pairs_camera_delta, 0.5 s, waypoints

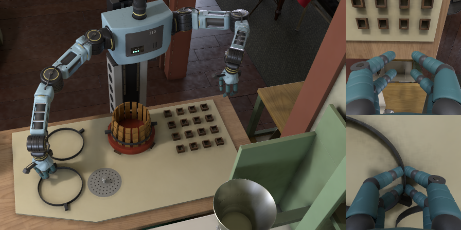R -552 255 1793, -7 65 76, -79 -50 36, 0, tips 18 -5 130, 19 7 130, -19 7 131, -19 -5 130. L 255 -114 1948, -7 65 76, -28 -74 61, 26, tips 19 21 131, 19 -21 131, -19 -20 131, -19 21 131. Base. Camera 2455, 7 -65 -76

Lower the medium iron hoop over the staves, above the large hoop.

R: position x=+2 y=-21 z=-24 rotation rx=-4.4 ry=+3.9 rz=-3.3 thumb thumb_x=+0 thumb_y=+26 thumb_z=-19 index index_x=+0 index_y=-39 index_z=-34 middle middle_x=+0 middle_y=-40 middle_z=-35 ring ring_x=+0 ring_y=+39 ring_z=-34 | L: position x=+0 y=+0 z=+0 grip=-1 thumb thumb_x=+0 thumb_y=-1 thumb_z=+0 index index_x=+0 index_y=+0 index_z=+0 middle middle_x=+0 middle_y=+0 middle_z=+0 ring ring_x=+0 ring_y=+0 ring_z=+0 | base forward=+0 left=+0 turn_left=+0.0
